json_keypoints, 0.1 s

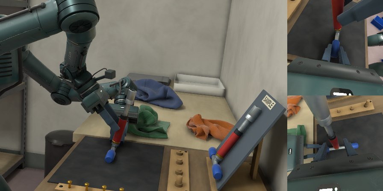R 447 -40 91, 65 -10 -75, -15 -99 0, 52. L 460 29 18, -14 -73 -67, -98 19 0, 23. Base. Camera 379 -1041 420, 14 96 -23, 99 -12 10
{"right": {"points": [369.0, -28.0, 181.0, 452.9, -4.5, 91.0, 442.0, -75.7, 91.1]}, "left": {"points": [477.1, 116.4, 98.8, 438.5, 33.4, 18.3, 481.0, 25.1, 18.2]}, "base": [0.0, 0.0, 0.000]}

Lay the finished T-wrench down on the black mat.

{"right": {"points": [369.5, -22.0, 162.7, 460.6, -4.1, 78.5, 445.9, -74.5, 78.4]}, "left": {"points": [477.1, 116.3, 99.0, 449.7, 31.2, 18.3, 469.8, 27.3, 18.2]}, "base": [-0.1, 0.1, 0.000]}
